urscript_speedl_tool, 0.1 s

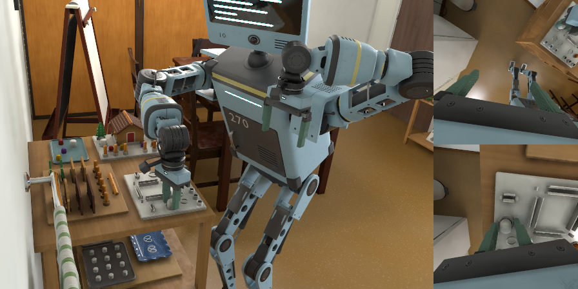R -76 708 1056, 0 100 0, -66 0 75, 35. L 214 451 1028, 0 100 0, -68 0 73, 110. Base. Camera 740, 4 43 90, 100 -8 0

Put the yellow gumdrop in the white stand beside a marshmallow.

speedl(in_tool([0.000, -0.001, -0.056, 0.00, 0.00, 0.00]), a=5) # right
rq_move(174) # right
speedl(in_tool([0.000, 0.000, 0.000, 0.00, 0.00, 0.00]), a=5) # left
rq_move(0) # left
set_base([0.000, 0.000, 0.00])
